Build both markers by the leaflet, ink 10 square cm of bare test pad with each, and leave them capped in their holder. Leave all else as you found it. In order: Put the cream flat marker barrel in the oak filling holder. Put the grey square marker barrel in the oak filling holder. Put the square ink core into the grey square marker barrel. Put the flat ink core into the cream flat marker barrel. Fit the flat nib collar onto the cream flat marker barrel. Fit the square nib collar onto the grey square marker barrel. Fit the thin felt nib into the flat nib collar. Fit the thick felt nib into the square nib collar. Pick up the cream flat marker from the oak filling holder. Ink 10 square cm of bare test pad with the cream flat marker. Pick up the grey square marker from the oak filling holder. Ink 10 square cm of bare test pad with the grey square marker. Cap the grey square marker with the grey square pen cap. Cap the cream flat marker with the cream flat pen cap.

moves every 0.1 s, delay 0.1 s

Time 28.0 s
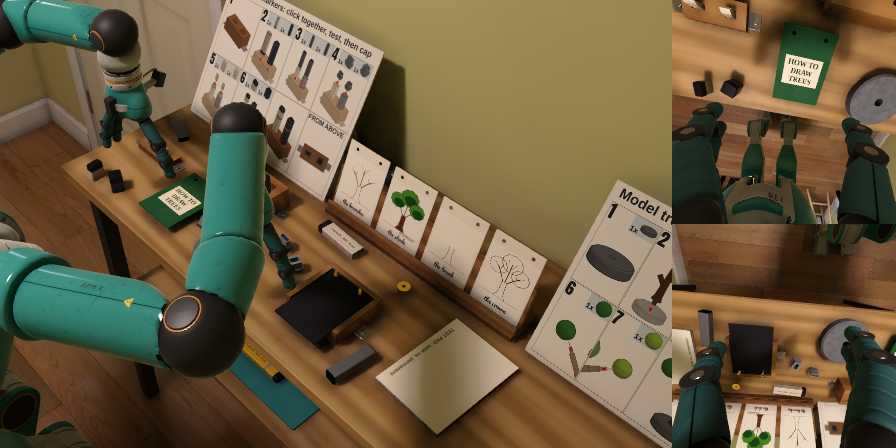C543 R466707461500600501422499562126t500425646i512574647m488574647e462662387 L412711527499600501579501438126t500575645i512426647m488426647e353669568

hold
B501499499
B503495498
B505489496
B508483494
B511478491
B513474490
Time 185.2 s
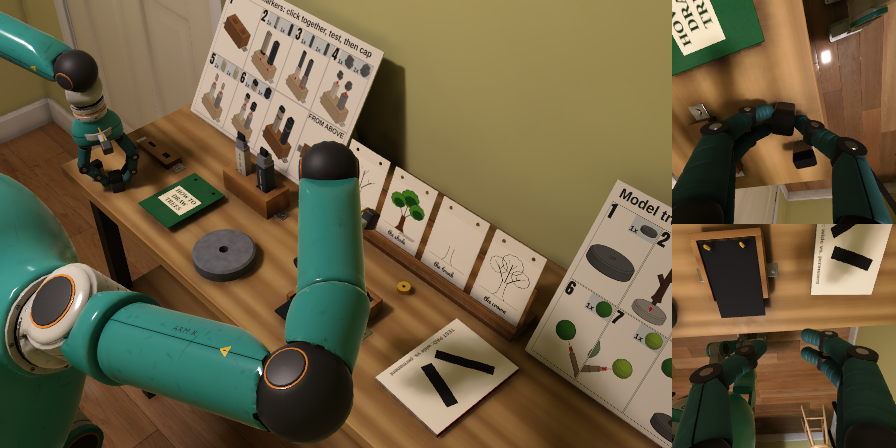C543 R495704437500600500568500427037t500472645i512527646m488527646e490653362 L392737544507600503409508459022t500519646i512481647m488479647e319660564

Lt500469483i500523490m500524490
L500499500500499500500i500524490m500525490
L500494499
L501487499500499500500t500471484
L506478498500498500500
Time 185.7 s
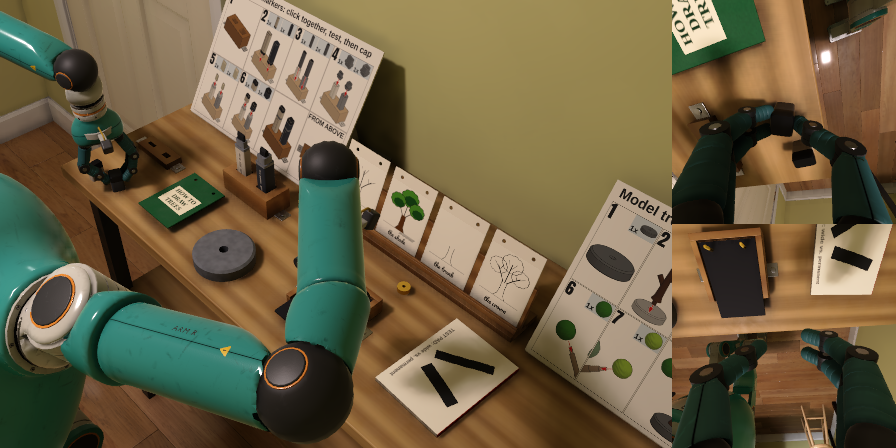C543 R495704437500600500568500427037t500472645i512527646m488527646e490653362 L392736544507600503409508458019t500517645i512481646m488481646e319660564

L513471497500496500500
L524467496500494500500
L533465495499492501500e537488506
L539467494499491501500
L541469493499491501500
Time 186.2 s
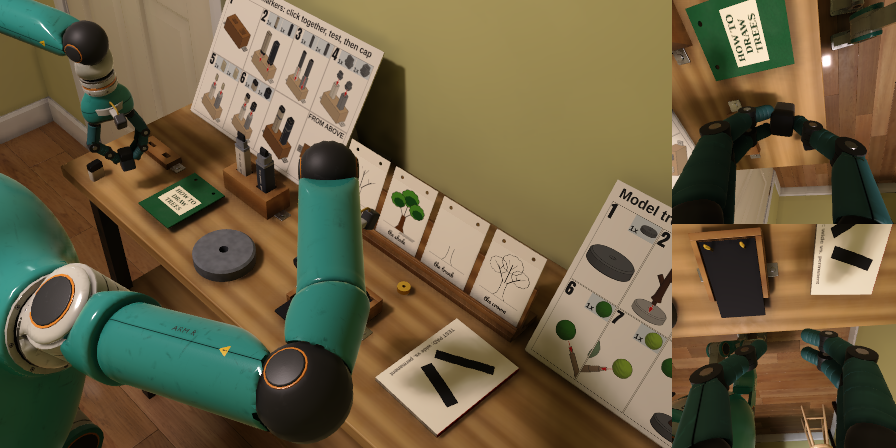C543 R495704437500600500568500427037t500472645i512527646m488527646e490653362 L402721542507600503414508450019t500517645i512481646m488481646e328656565

L542472493499491500500
L544474493499491500500
L545477493499492500500e547489494
L546478493500492500500e546487490
L547480493500493500500
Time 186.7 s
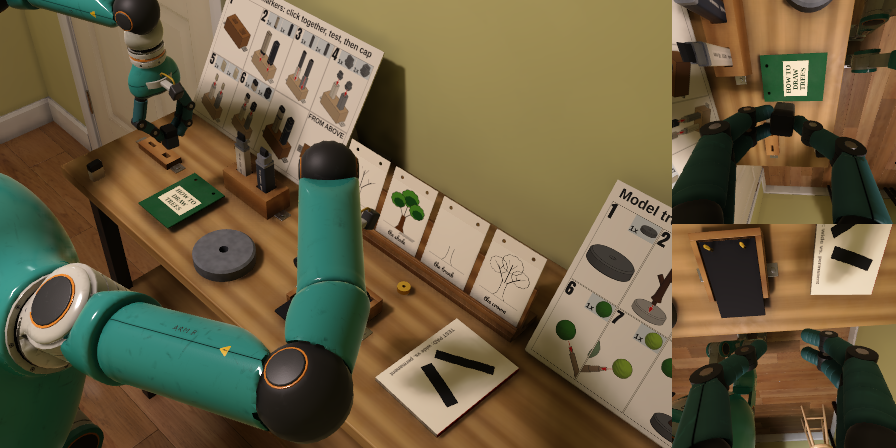C543 R495704437500600500568500427037t500472645i512527646m488527646e490653362 L425706539505600503423506437019t500517645i512481646m488481646e353650565

L548484493500494500500
L550487493500494500500
L549491493500495500500
L545497493500496500500
L540502494500497499500
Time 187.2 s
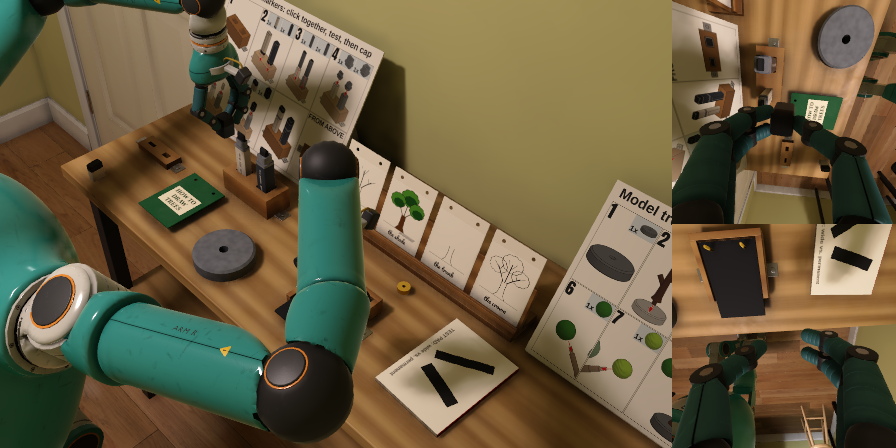C543 R495704437500600500568500427037t500472645i512527646m488527646e490653362 L452698535503600503431504428019t500517645i512481646m488481646e379647556

L530507496
L520510498
L509508499
hold
hold
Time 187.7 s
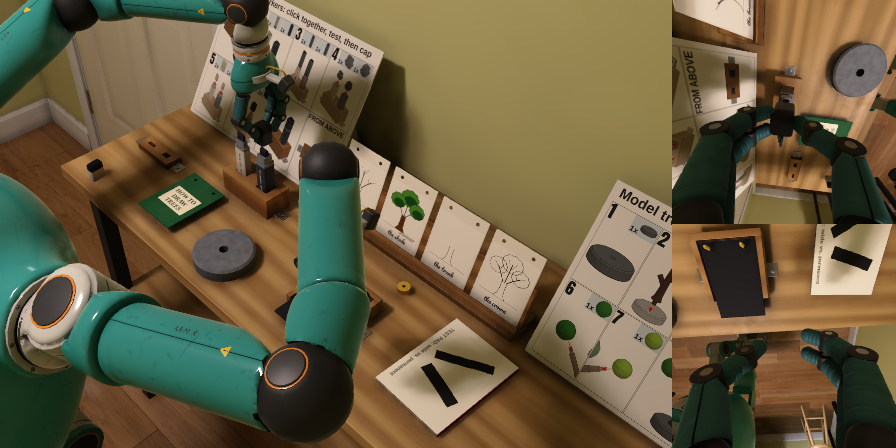C543 R495704437500600500568500427037t500472645i512527646m488527646e490653362 L466701533504600503433505426019t500517645i512481646m488481646e392650549

hold
hold
hold
L500501499502502499500
L500502498503503499500
L499501498503503499500
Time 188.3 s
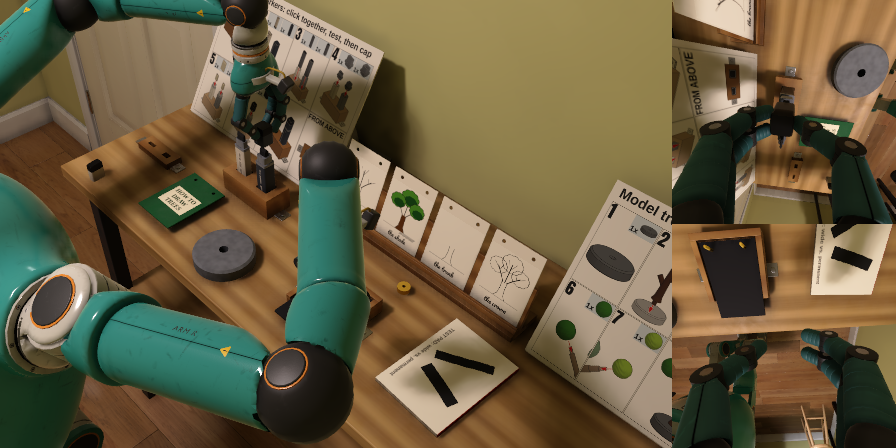C543 R495704437500600500568500427037t500472645i512527646m488527646e490653362 L466701533505600504432506427019t500517645i512481646m488481646e391650549

L499502499e499495499
L500504500501501500500e498498500
L501506500
L501506499
L500506499
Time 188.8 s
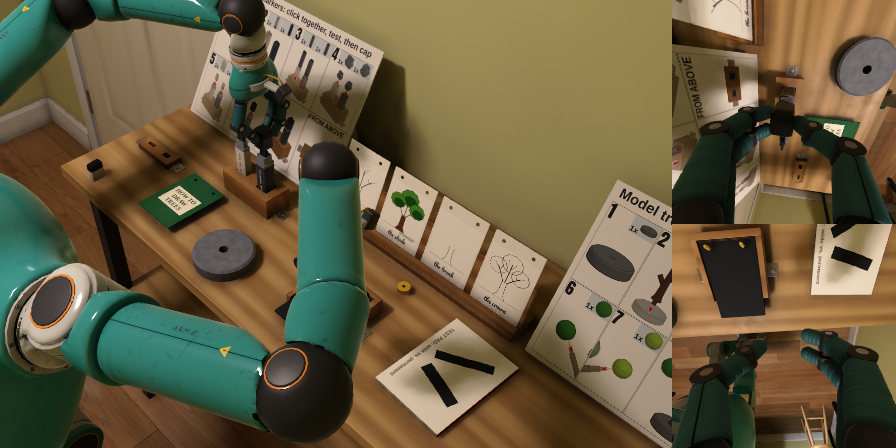C543 R495704437500600500568500427037t500472645i512527646m488527646e490653362 L466703532506600507430509429019t500517645i512481646m488481646e391649549

L500506499
L500506500
L500506500
L500506500
L500505501t500472485i500525489m500525489
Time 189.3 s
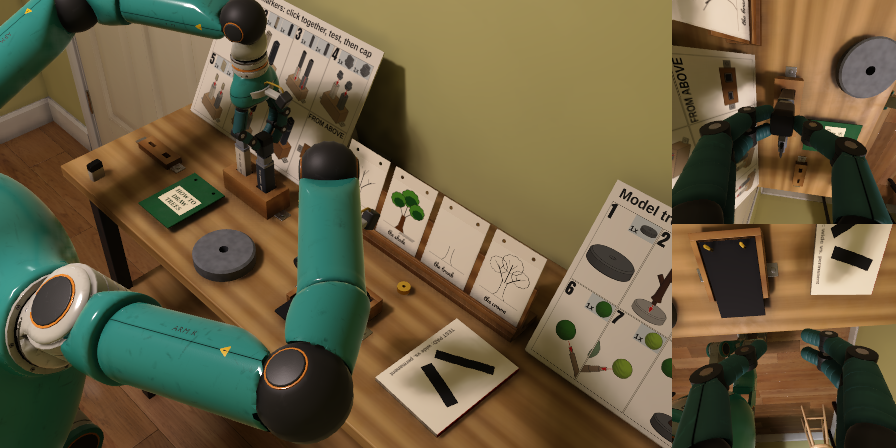C543 R495704437500600500568500427037t500472645i512527646m488527646e490653362 L466706532505600507430509429019t500517645i512481646m488481646e391651550

L499505502
L499505502
L499506501
L500508500
L500509500
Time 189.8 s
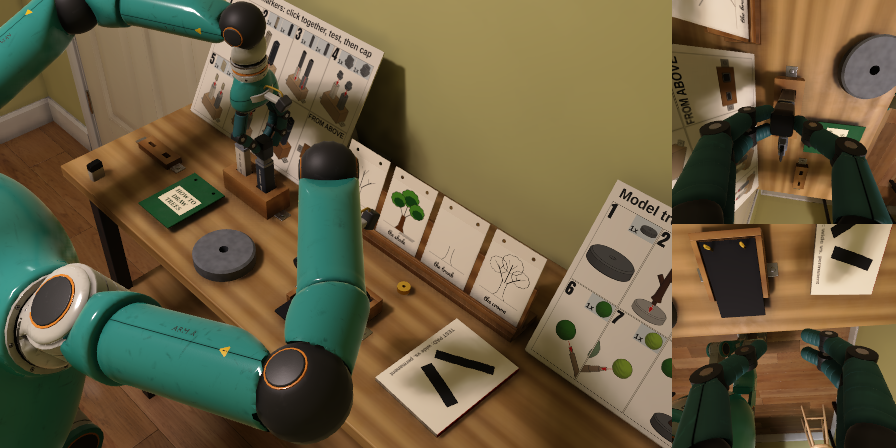C543 R495704437500600500568500427037t500472645i512527646m488527646e490653362 L466708532506600507430509429019t500517645i512481646m488481646e391652550

L500511500
L500508500
L500505500
L500506500
L500508501
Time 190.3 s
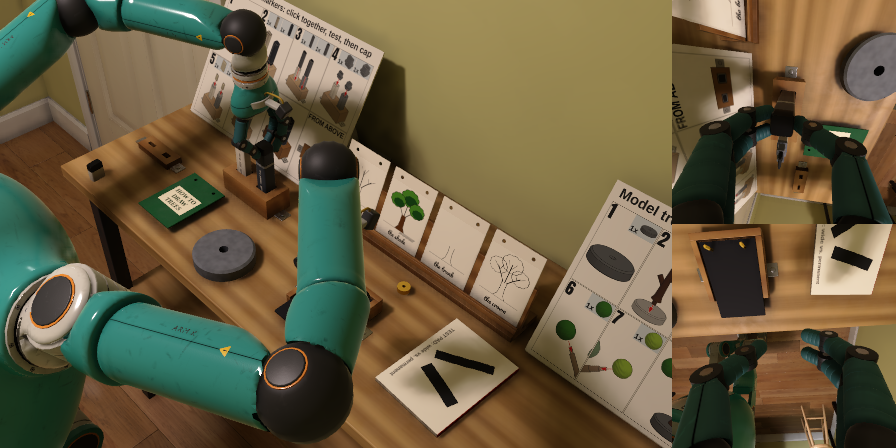C543 R495704437500600500568500427037t500472645i512527646m488527646e490653362 L466711532506600507430509429019t500517645i512481646m488481646e391653551

L500510500
L500511500
L500500501500500500500
L500500501t500471484i500524490m500524490
hold
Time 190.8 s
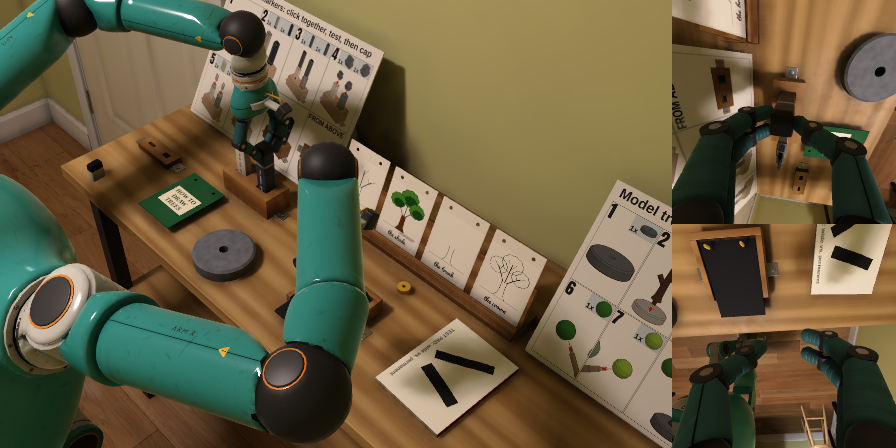C543 R495704436500600500568500427037t500472645i512527646m488527646e490653362 L466711532506600507430510429019t500517645i512481646m488481646e391653551

hold
hold
hold
L500501500500500501500t500477489i500518493m500518493
Lt500492497i500506498m500506498
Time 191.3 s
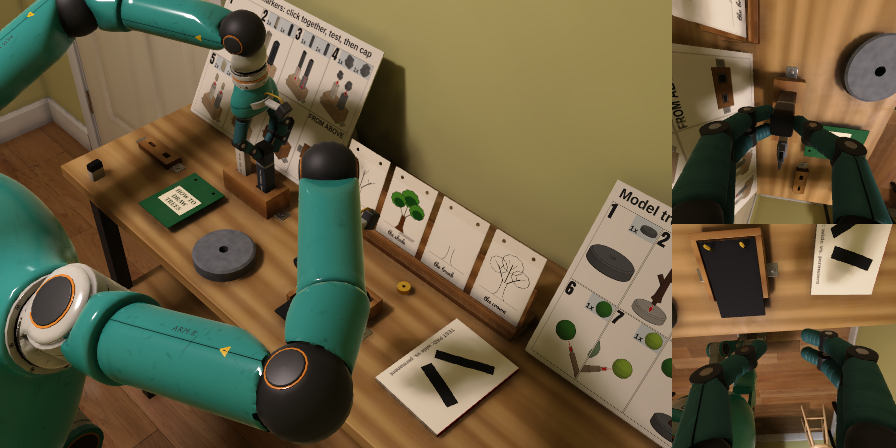C543 R495704437500600500568500427037t500472645i512527646m488527646e490653362 L466711533506600507430509429019t500517645i512481646m488481646e391653551

Lt500501500i500499500m500499500
Lt500502500i500498500m500498500
Lt500502500
hold
Lt500505500i500497500m500497500
L500496500t500508500i500495500m500495500
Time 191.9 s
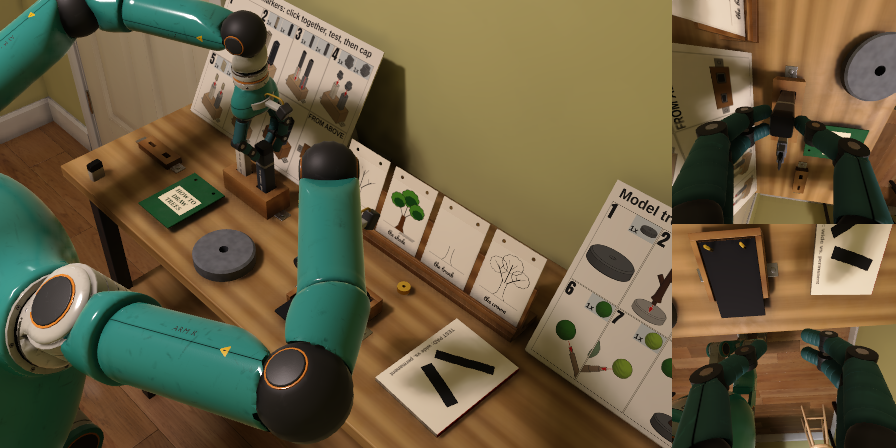C543 R495704437500600500568500427037t500472645i512527646m488527646e490653362 L466712533506600507430509429025t500520645i512478646m488478646e391653551

L500491500i500496500m500496500
L500486500m500498500
L498483500500499500500t500498500i500503500m500503500
L489480502500494500500t500493499i500505499m500505499
L478479505500488500500t500498500i500502500m500502500
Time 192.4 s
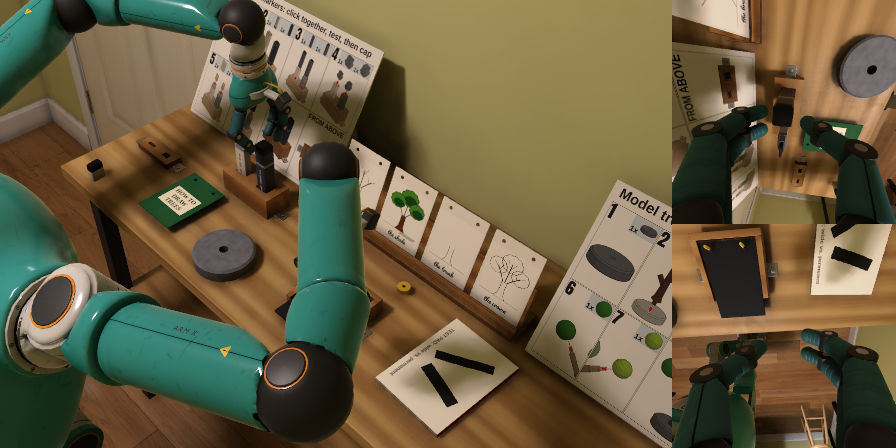C543 R495704437500600500568500427037t500472645i512527646m488527646e490653362 L465705533506600507431509428033t500526645i512476646m488475646e391651550

L465484509499481500500t500494499i500505499m500505499
L456492511499475500500t500486495i500512497m500512497
L451499512500472500500t500498500i500501500m500501500e457491517
L451504511500472501500t500505502i500496501m500497501e458493514
L452506511499473501500i500493502e457497513
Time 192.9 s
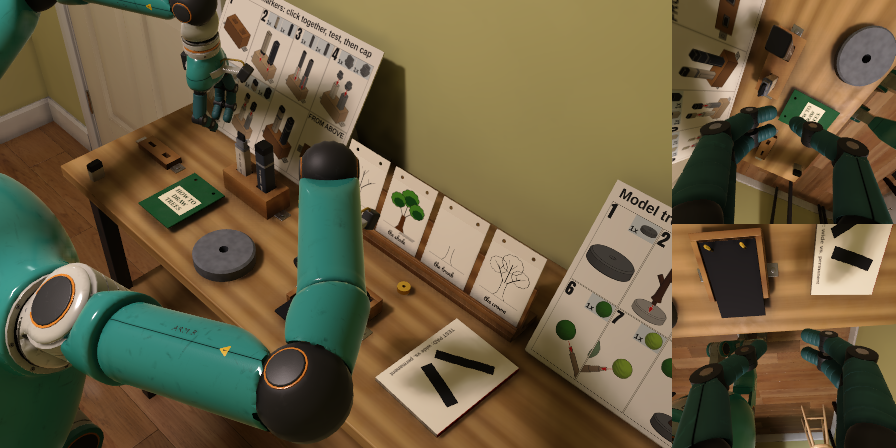C543 R495704437500600500568500427037t500472645i512527646m488527646e490653362 L443700538503600509466510406016t500516643i512483645m488483645e374645558

L452509512499473501500
L453511512499473501500
L452513511500473501500
L453515511500473500500
L454517511499474500500
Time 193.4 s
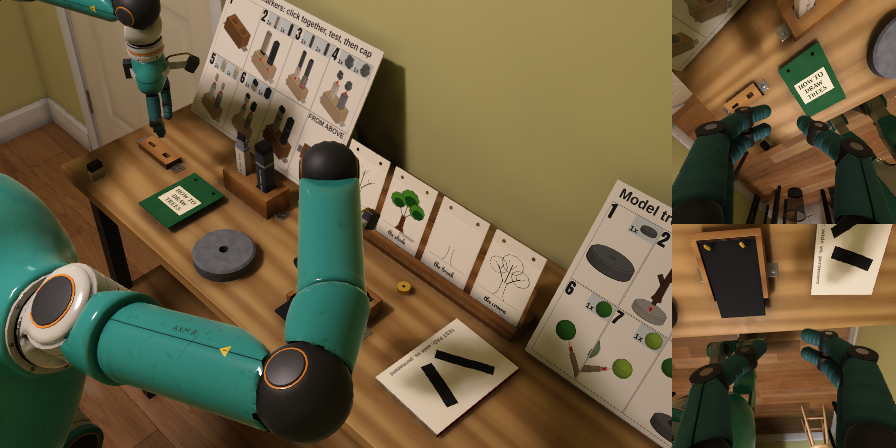C543 R495704437500600500568500427037t500472645i512527646m488527646e490653362 L415707544498600509521509403028t500523645i512478646m488478646e345647564

L455519512499474501500
L456521511500475501500
L456523511500475501500
L458524510500476500500
L463526509500480500500
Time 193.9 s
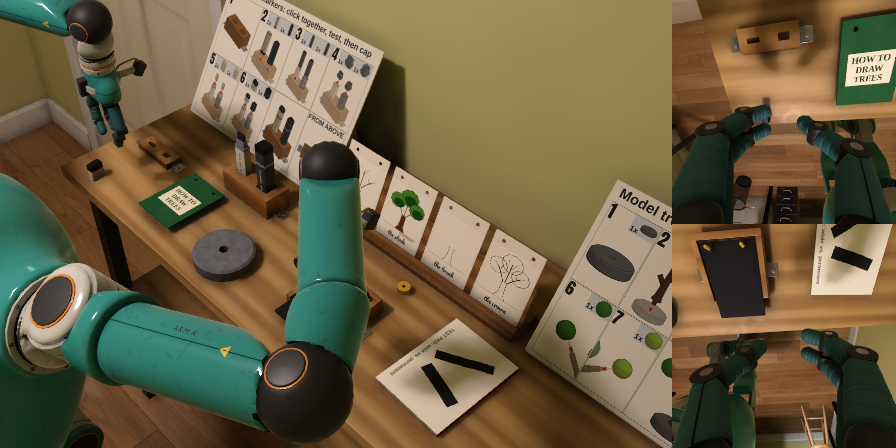C543 R495704437500600500568500427037t500472645i512527646m488527646e490653362 L393717550495600507560508420028t500523645i512478646m488478646e326652563

L471527507500484500500
L480524505500489500500
L488519503500493501500
L495510502
L499503501500499500500
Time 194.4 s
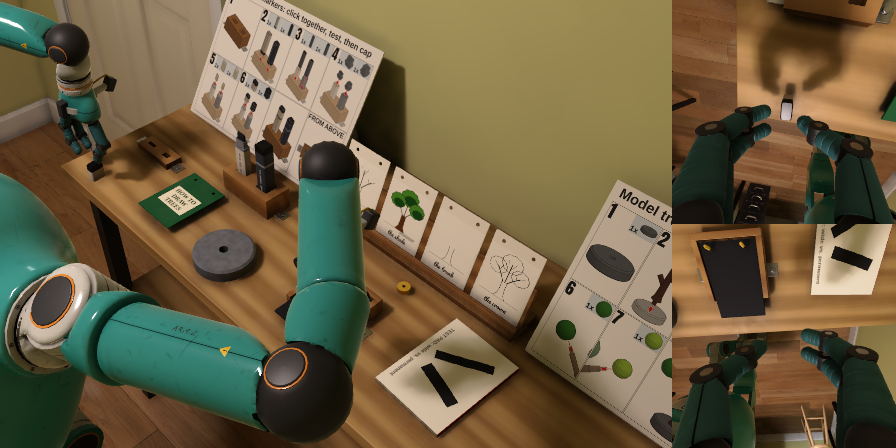C543 R495704437500600500568500427037t500472645i512527646m488527646e490653362 L380729552493600505577509436028t500523645i512478646m488478646e312656560

hold
hold
hold
L501504499
L502508499500499499500
L502512499
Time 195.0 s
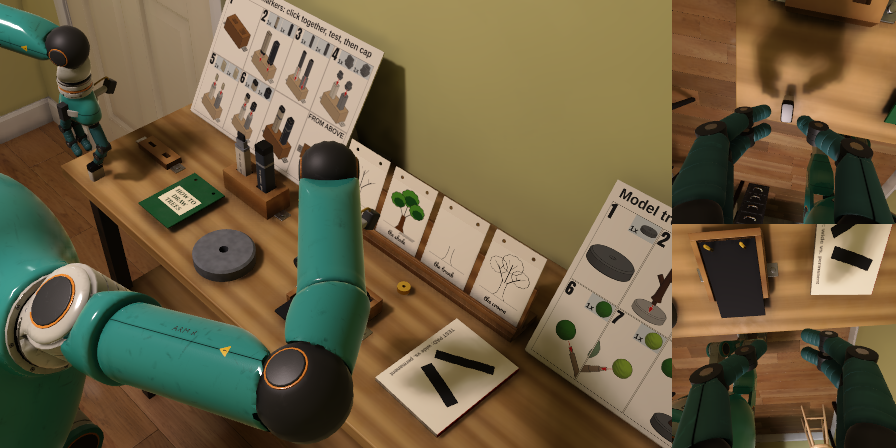C543 R495704437500600500568500427037t500472645i512527646m488527646e490653362 L381731552494600505577508437028t500523645i512478646m488478646e312657560

L502513500
L501512500
L501510500t500496500i500504500m500503500e503498501
L500508500t500495500m500504500
L500505500t500495500i500505500
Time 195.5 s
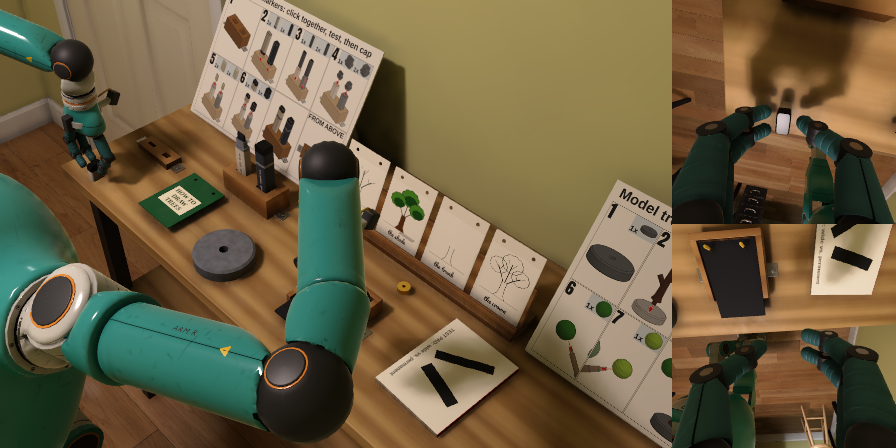C543 R495704437500600500568500427037t500472645i512527646m488527646e490653362 L381737552494600505578508437023t500520645i512480646m488480646e314657561

Lt500495500i500505500m500504500
Lt500495500i500505500m500504500
Lt500495500i500505500
Lt500495500i500505500m500504500
Lt500495498i500504499m500503499
Lt500484492i500512494m500512495
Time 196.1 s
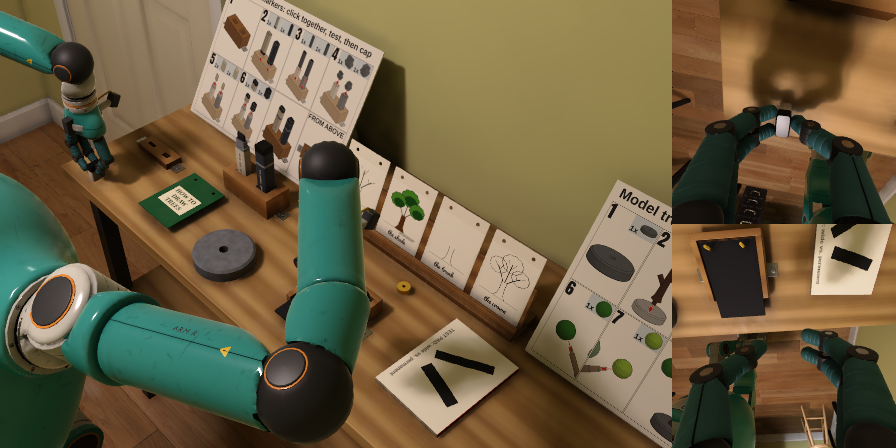C543 R495704437500600500568500427037t500472645i512527646m488527646e490653362 L381737552494600505578508437013t500515646i512485647m488484646e314657561

Lt500474485i500521490m500520491
Lt500471482i500523488m500523489
L500499500t500472483i500523489
L501494500i500524489
L502487500500499500500t500473484
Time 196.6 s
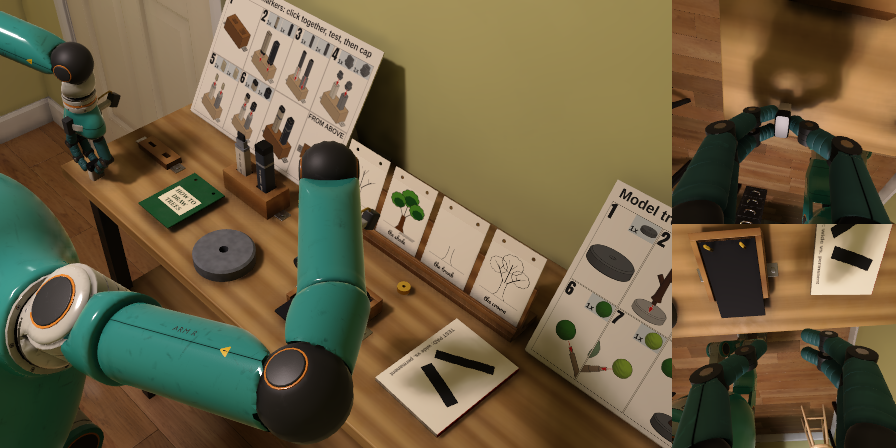C543 R495704437500600500568500427037t500472645i512527646m488527646e490653362 L381737552494600505578508437010t500512644i512486646m488485646e314657561

L506478500500496500500
L513471498500492500500
L524467497500486500500
L533465497500481500500
L539467496500478500500
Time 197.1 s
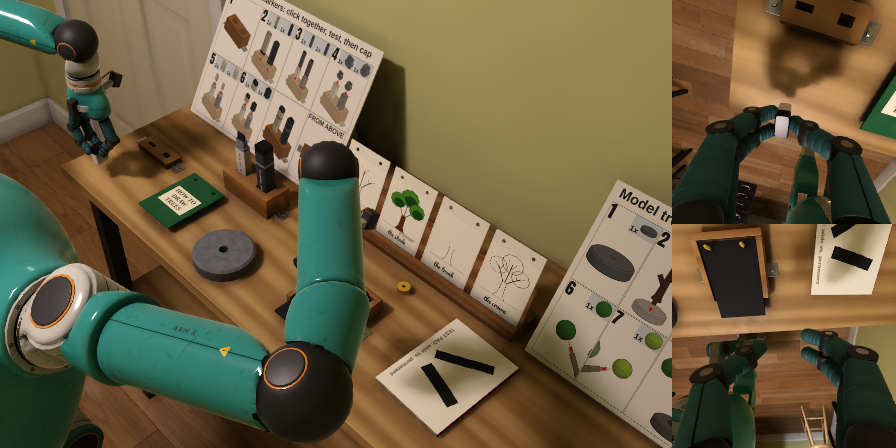C543 R495704437500600500568500427037t500472645i512527646m488527646e490653362 L387725552494600505585508447010t500512644i512486646m488485646e318654562

L542470495500476500500
L543473495500475500500e544484502
L544474495500475500500
L545476495500475500500
L546479495500474500500
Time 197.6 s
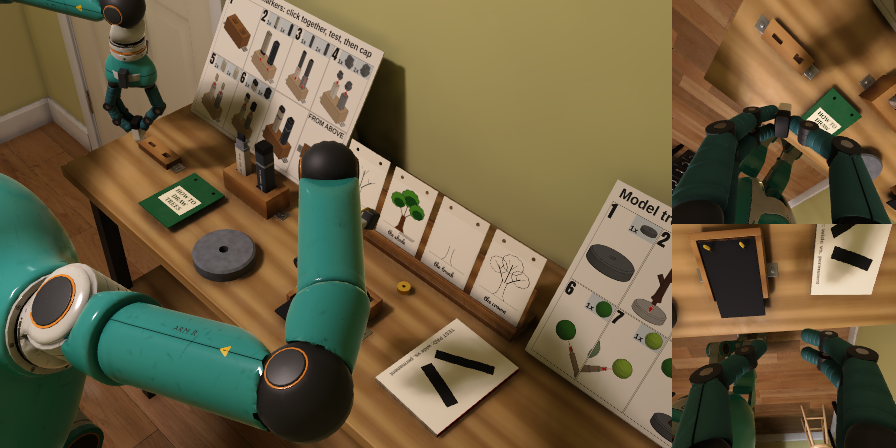C543 R495704437500600500568500427037t500472645i512527646m488527646e490653362 L410709549492600502599508489010t500512644i512486646m488485646e342647564

L547481495500473499500
L547484495500473499500
L549487495500473500500
L549491495500473500500e545493483
L546497495500475500500e540496482
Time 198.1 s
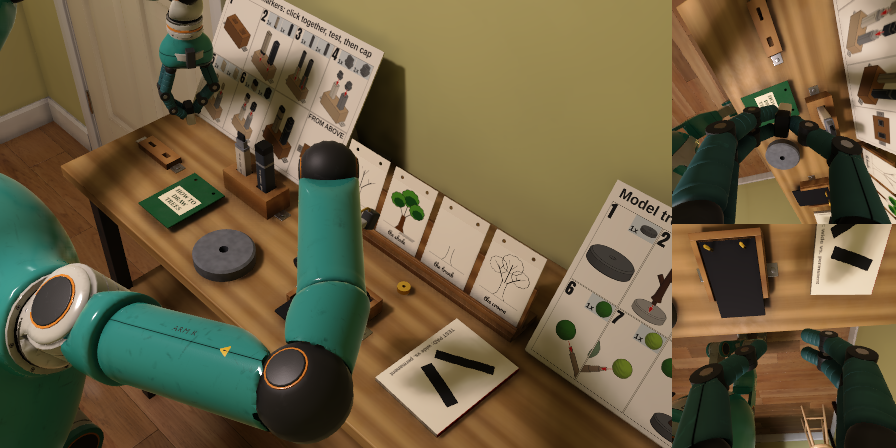C543 R495704437500600500568500427037t500472645i512527646m488527646e490653362 L436699547492600498592508539010t500512644i512486646m488485646e367642559

L540503496500478499500
L530509497499484499500
L519510499499490499500
L509507500500495500500
hold
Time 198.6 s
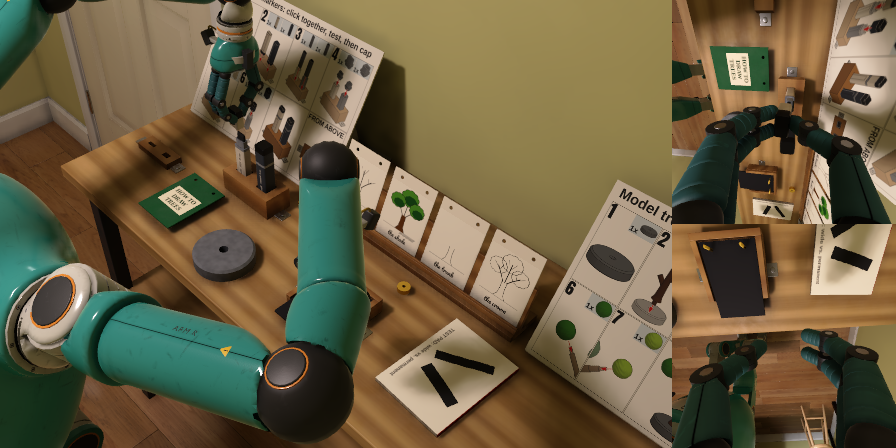C543 R495704437500600500568500427037t500472645i512527646m488527646e490653362 L454701545493600494573509568010t500512644i512486646m488485646e384643552

hold
hold
L500500500
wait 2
L500501500500498500500
L500501500500496500500
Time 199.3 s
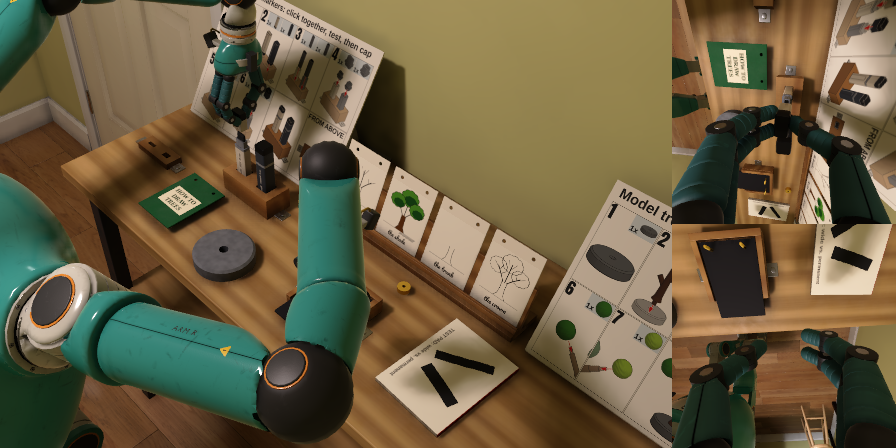C543 R495704437500600500568500427037t500472645i512527646m488527646e490653362 L455702545493600495571509570010t500512644i512486646m488485646e385644551

L500502501499495501500
L501502501499494501500
L501503500499495501500
L500504500t500474485i500524488m500523489
L499505500
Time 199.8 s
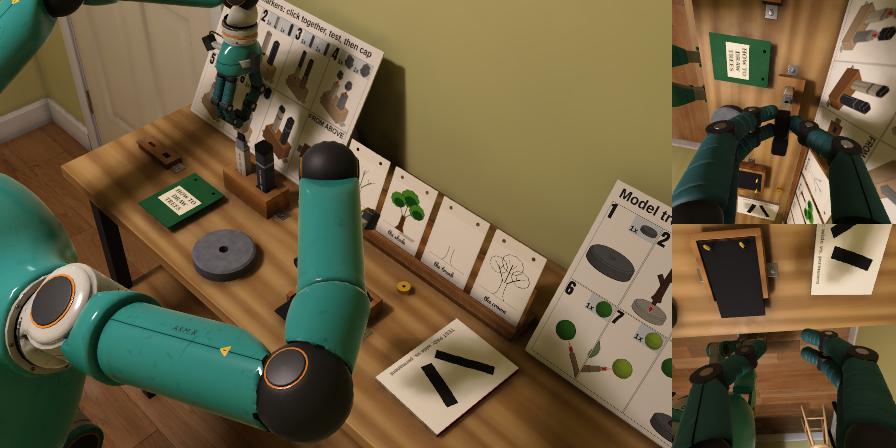C543 R495704437500600500568500427037t500472645i512527646m488527646e490653362 L455703545492599493565511575010t500512644i512486646m488485646e385644551

L499505500
L500506501
L500506501
L500506501
L500506500
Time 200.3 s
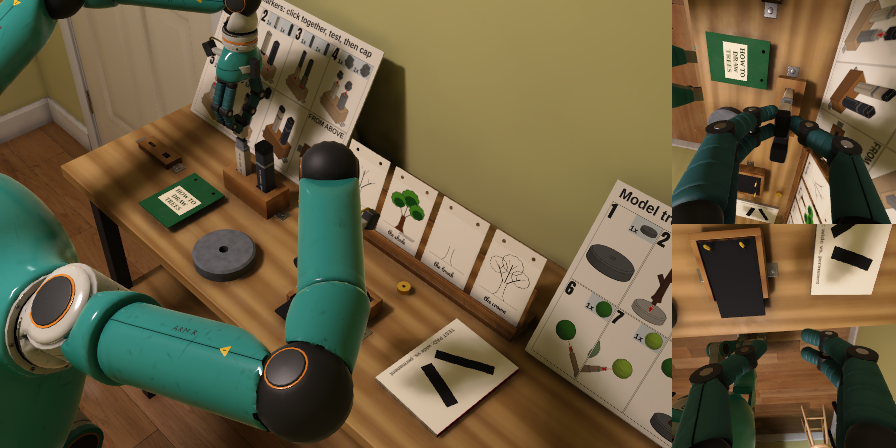C543 R495704437500600500568500427037t500472645i512527646m488527646e490653362 L455706545492599493565511575010t500512644i512486646m488485646e385646552

L500505499
L501505498
L502505498
L501506500
L500505501
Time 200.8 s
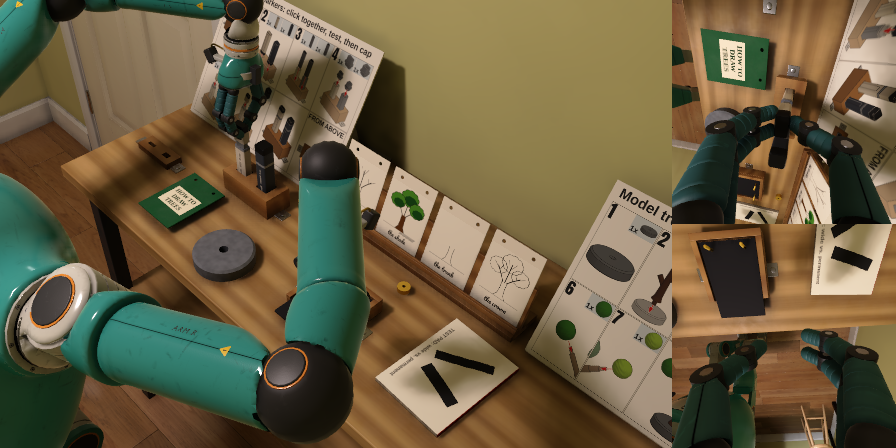C543 R495704437500600500568500427037t500472645i512527646m488527646e490653362 L456709544492599493565511575010t500512644i512486646m488485646e386647552

L499505501
L499505500
L500506500
L500506500
L500505500
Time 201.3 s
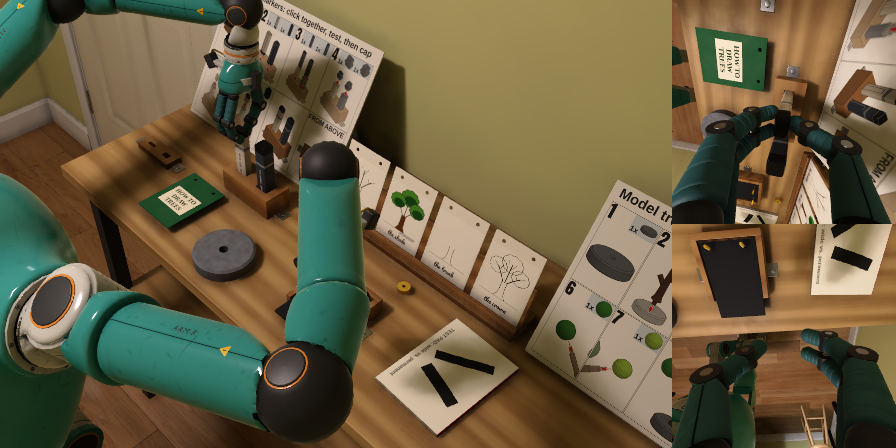C543 R495704437500600500568500427037t500472645i512527646m488527646e490653362 L455711545492599493565510575010t500512644i512486646m488485646e385648553

L500507501
L500509501
L500510500
L500512500
L500500501500500500500
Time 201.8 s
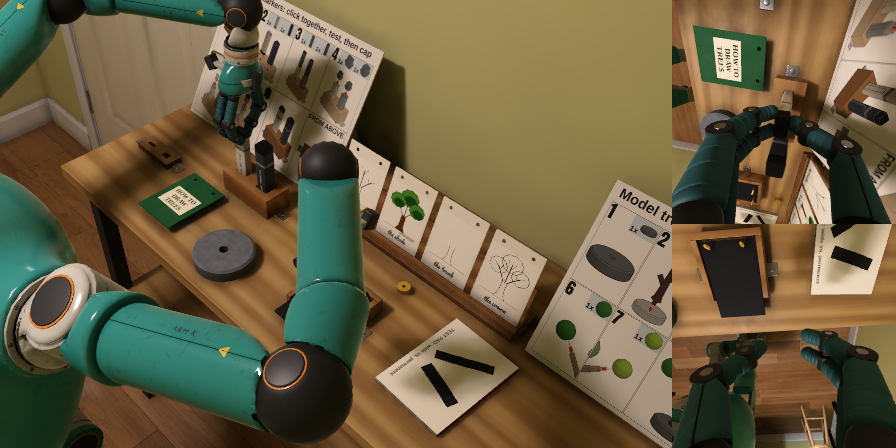C543 R495704436500600500568500427037t500472645i512527646m488527646e490653362 L455712544493599493565510575009t500512644i512486646m488485645e385649553

Lt500473484i500523489m500522490
hold
hold
hold
hold
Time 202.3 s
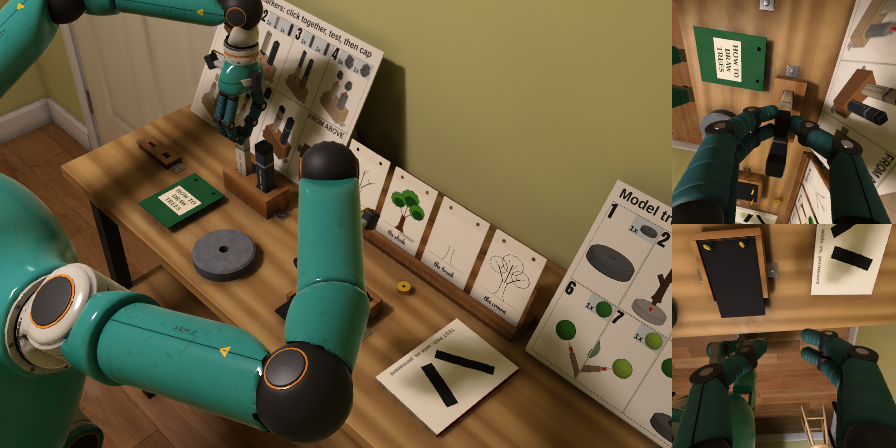C543 R495704437500600500568500427037t500472645i512527646m488527646e490653362 L455712545493599493565510575010t500513644i512486646m488485646e385649553

L500501500t500484492i500513495m500513495
Lt500498500i500501500m500501500
Lt500501500i500499500m500499500
Lt500501500i500499500m500499500
L500500500
L500496500t500501500i500499500m500499500
L500490500t500507500i500495500m500495500
L500484500t500509500i500494500m500493500
L498481498t500510500i500493500m500492500
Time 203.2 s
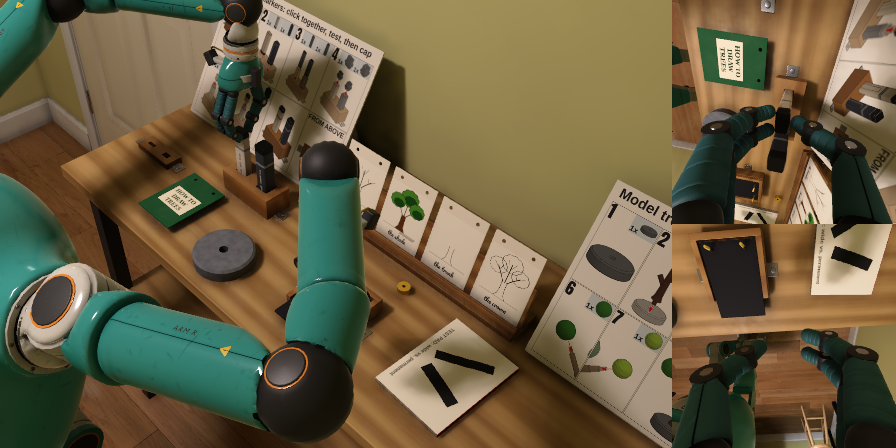C543 R495704437500600500568500427037t500472645i512527646m488527646e490653362 L455708545493599493565510575023t500520645i512480646m488479646e385647553

L493478494t500514500i500487500m500486500
L485476487t500516501i500484501m500484501
L477473478i500487500m500488500
L472473472i500492500m500494500
L471476472t500503500
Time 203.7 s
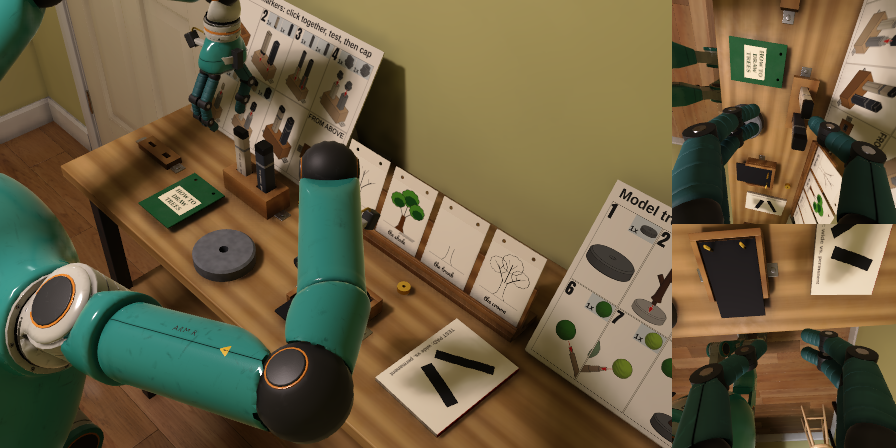C543 R495704437500600500568500427037t500472645i512527646m488527646e490653362 L448696537493600493565510575056t500537646i512464647m488463647e379641553

L474482477e481485500
L481487482
L488492488
L494496494
hold
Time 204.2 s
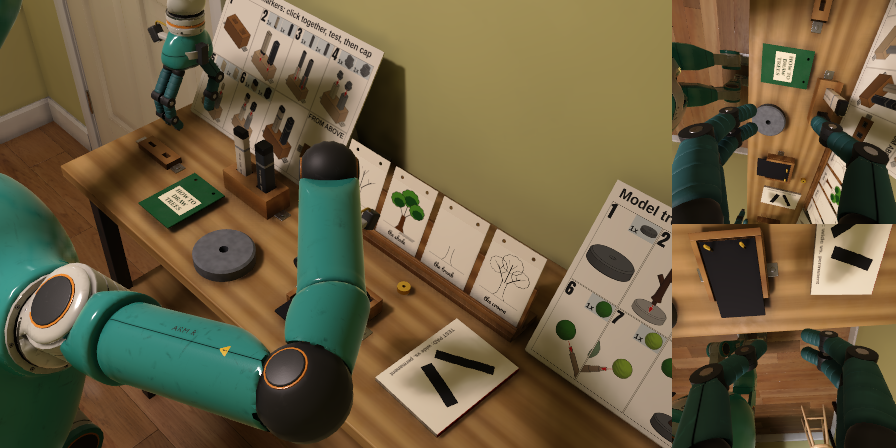C543 R495704437500600500568500427037t500472645i512527646m488527646e490652362 L437688527493600493565510575060t500539646i512462647m488462646e370634553

hold
hold
hold
hold
hold
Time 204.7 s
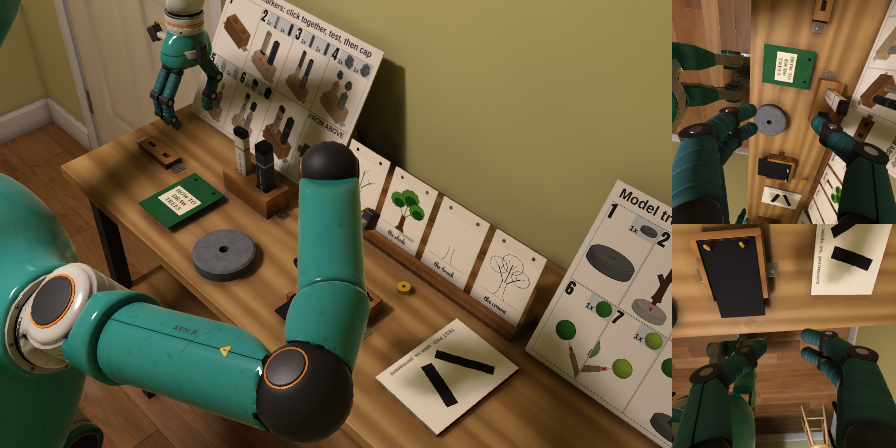C543 R495704437500600500568500427037t500472645i512527646m488527646e490652362 L437688527493599493565510575060t500539646i512462647m488462646e370634553

hold
hold
hold
hold
hold
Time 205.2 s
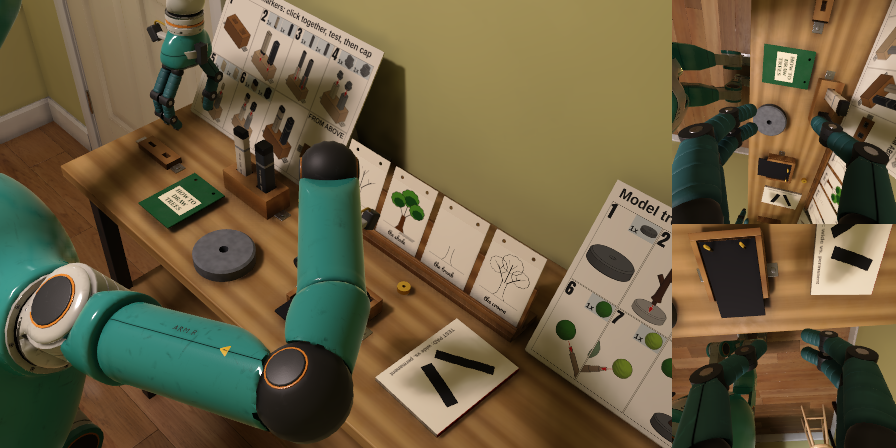C543 R495704437500600500568500427037t500472645i512527646m488527646e490652362 L437688527493599493565510575060t500539646i512462647m488462646e370634553

done
